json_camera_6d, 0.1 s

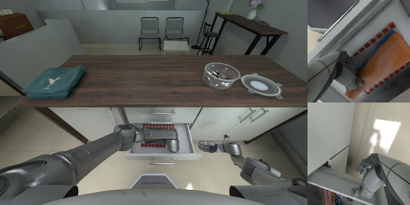R 410 357 895, -91 -17 38, 16 70 70, 52, tips 13 17 134, 25 85 135, 6 85 135, -11 85 131. L 120 301 891, 7 -37 93, 3 -93 -37, 10, tips 15 -30 136, 26 -55 136, 7 -57 137, -12 -51 131. Base. Head 0 49. Camera 1378, 0 -66 -75
{"right": {"position": [0.410, 0.357, 0.895], "rotation": [0.387, -0.694, 0.607, 0.159, 0.699, 0.698], "gripper": 0.052, "thumb": [0.013, 0.017, 0.134], "index": [0.025, 0.085, 0.135], "middle": [0.006, 0.085, 0.135], "ring": [-0.011, 0.085, 0.131]}, "left": {"position": [0.120, 0.301, 0.891], "rotation": [-0.997, -0.054, 0.054, 0.030, -0.928, -0.372], "gripper": 0.010, "thumb": [0.015, -0.030, 0.136], "index": [0.026, -0.055, 0.136], "middle": [0.007, -0.057, 0.137], "ring": [-0.012, -0.051, 0.131]}, "base": [0.000, 0.000, 0.000], "head": [0.001, 0.849]}

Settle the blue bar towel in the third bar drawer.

{"right": {"position": [0.410, 0.357, 0.895], "rotation": [0.387, -0.694, 0.607, 0.160, 0.699, 0.697], "gripper": 0.052, "thumb": [0.013, 0.016, 0.134], "index": [0.025, 0.086, 0.136], "middle": [0.006, 0.085, 0.136], "ring": [-0.011, 0.085, 0.131]}, "left": {"position": [0.121, 0.306, 0.888], "rotation": [-0.996, -0.063, 0.057, 0.043, -0.948, -0.314], "gripper": 0.000, "thumb": [0.023, -0.082, 0.111], "index": [0.018, -0.029, 0.123], "middle": [0.005, -0.041, 0.129], "ring": [-0.011, -0.046, 0.129]}, "base": [0.000, 0.000, 0.000], "head": [0.002, 0.849]}
